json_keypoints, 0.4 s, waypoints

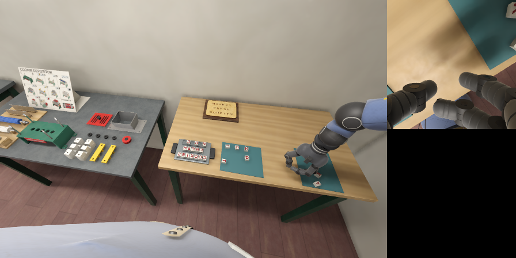R 615 -327 89, -1 1 -100, -47 -88 0, 12, tips 0 -30 177, 15 19 178, -15 -11 160. Base. Camera 129 20 798, 60 22 -77, 34 -94 -1
{"arm": {"points": [616.2, -327.9, 209.4, 622.8, -313.4, 89.4, 607.7, -341.3, 89.4], "thumb": [0.0, -30.2, 176.8], "index": [15.2, 18.6, 177.8], "middle": [-15.2, -10.7, 159.7]}, "base": [0.0, 0.0, 0.000]}

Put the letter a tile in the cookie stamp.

{"arm": {"points": [611.9, -430.5, 197.9, 610.7, -415.2, 77.9, 612.1, -447.3, 78.0], "thumb": [0.0, -30.1, 176.8], "index": [15.2, 19.2, 178.0], "middle": [-15.2, -10.7, 159.6]}}
